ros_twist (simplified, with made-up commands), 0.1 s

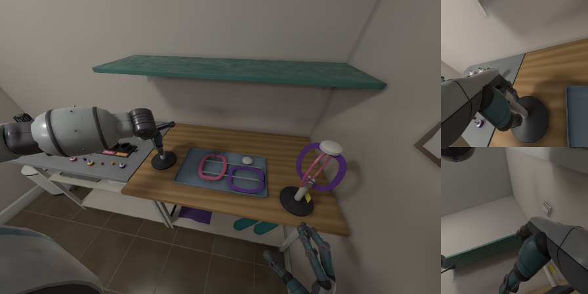R 403 -78 125, 61 79 8, 39 -39 83, 119, tips 21 -14 152, 30 130 154, 6 130 154. L 601 553 91, 0 -2 -100, -59 -80 1, 32, tips 21 -32 154, 33 -84 155, 9 -84 155. Base. Head 24 41. Camera 213 34 598, 69 31 -66, 41 -91 0

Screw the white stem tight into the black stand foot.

right_twist: {linear: {x: 0.000, y: 0.000, z: 0.000}, angular: {x: 0.00, y: 0.00, z: 0.00}}
right_gripper: {position: 0.119}
right_thumb: {thumb_x: 0.000, thumb_y: 0.000, thumb_z: 0.000}
right_index: {index_x: 0.000, index_y: 0.000, index_z: 0.000}
right_middle: {middle_x: 0.000, middle_y: 0.000, middle_z: 0.000}
left_twist: {linear: {x: -0.004, y: -0.005, z: -0.003}, angular: {x: 0.01, y: -0.03, z: 1.07}}
left_gripper: {position: 0.032}
left_thumb: {thumb_x: 0.000, thumb_y: 0.000, thumb_z: 0.000}
left_index: {index_x: 0.000, index_y: 0.000, index_z: 0.000}
left_middle: {middle_x: 0.000, middle_y: 0.000, middle_z: 0.000}
cmd_vel: {linear: {x: 0.000, y: 0.000}, angular: {z: 0.00}}
head: {pan: 0.00, tilt: 0.00}
